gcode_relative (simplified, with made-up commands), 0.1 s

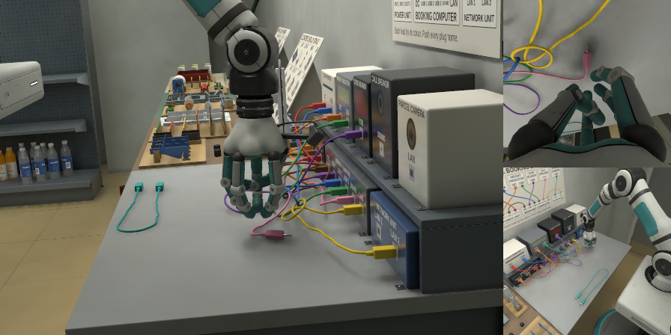R 591 -198 56, -4 -2 -100, -96 -27 4, 30, tips 0 28 100, 21 -6 147, 12 16 147, -12 17 147, -21 -7 147. Base. Camera 557 -1286 379, 3 97 -23, 100 -4 -7

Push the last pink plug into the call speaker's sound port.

G91 G1 X1.9 Y-0.4 Z-2.1 A0.1 B-0.3 C-3.5 S29.8
